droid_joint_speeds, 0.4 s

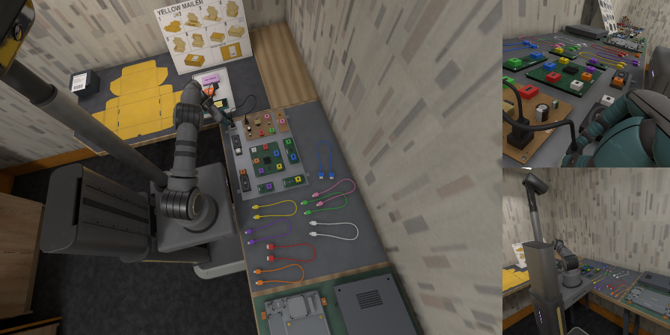R joints -68 65 25 65 128 -104 20, 247 391 44, 57 -8 -82, 2 -99 11, 3, tips 14 26 104, 14 47 105, 6 37 53. Torso joints 530. Base. Camera 307 -238 903, -2 41 -91, 97 -22 -12

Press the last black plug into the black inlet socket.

[-0.02, 0.00, 0.01, 0.02, 0.02, 0.00, 0.04, 1.00, 0.000, 0.000, 0.000, 0.000, 0.000, 0.000, 0.000, 0.000, 0.000, 0.000, 0.000, 0.000, 0.000]
